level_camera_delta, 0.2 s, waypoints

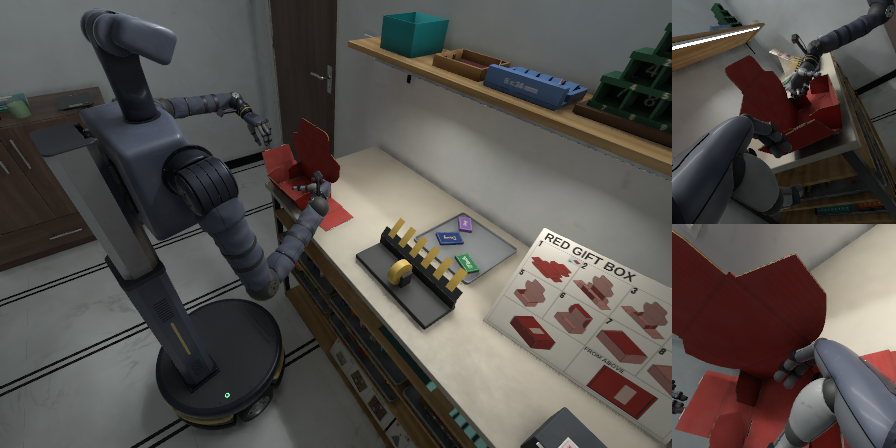R -83 724 1040, -63 22 75, 78 19 60, 78, tips 7 -27 116, 24 67 125, 5 65 125, -9 40 66, -22 39 60. L -302 692 1292, 32 91 -25, -72 41 56, 42, tips 15 -18 125, 24 -75 125, 7 -75 125, -10 -40 66, -21 -39 59. Base. Camera 807, 2 67 74, 100 -2 0

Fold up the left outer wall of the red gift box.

R498519498503500499501t500498499i500499500m495500500r500500500l500500500 L502501501500500500499t500499500i500500500m500500500r500500499l500500500 B500500500
